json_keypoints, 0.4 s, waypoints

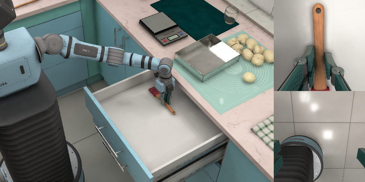R 454 -212 140, 0 0 -100, 0 -100 0, 120. L 327 644 167, 7 0 -100, 0 -100 0, 16. Camera 1342 -170 1614, -58 37 -73, 53 85 1
{"right": {"points": [454.4, -211.8, 260.1, 454.4, -141.9, 140.1, 454.4, -281.8, 140.2]}, "left": {"points": [317.9, 643.3, 286.8, 326.5, 625.4, 167.0, 326.5, 661.9, 167.1]}}

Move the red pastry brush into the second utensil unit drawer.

{"right": {"points": [454.3, -211.8, 260.3, 454.3, -141.9, 140.3, 454.3, -281.9, 140.3]}, "left": {"points": [330.6, 600.3, 335.5, 337.1, 583.1, 216.5, 336.9, 603.1, 215.2]}}
